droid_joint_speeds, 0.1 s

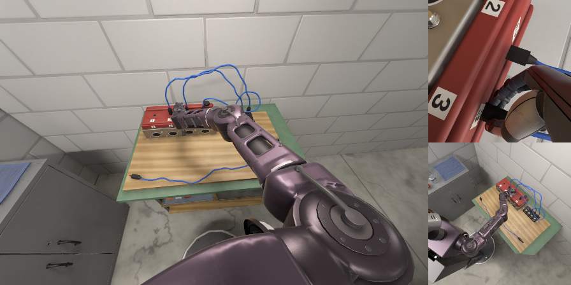R joints 75 13 -110 48 11 -45 33, 732 -157 139, 51 -72 -47, 81 59 -2, 14, tips 11 25 104, 20 51 105, 9 52 105, -8 36 47, -19 35 43. Torso joints 791. Base. Head -25 52. Camera 114 -32 645, 55 -26 -79, -43 -90 0

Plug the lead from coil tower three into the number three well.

[0.00, 0.00, 0.00, 0.01, 0.00, -0.01, 0.00, 1.00, 0.000, 0.000, 0.000, 0.000, 0.000, 0.000, 0.000, 0.000, 0.000, 0.000, 0.000, 0.000, 0.000, 0.000, 0.000, -0.001, 0.000, 0.000, 0.00, 0.00, 0.00]
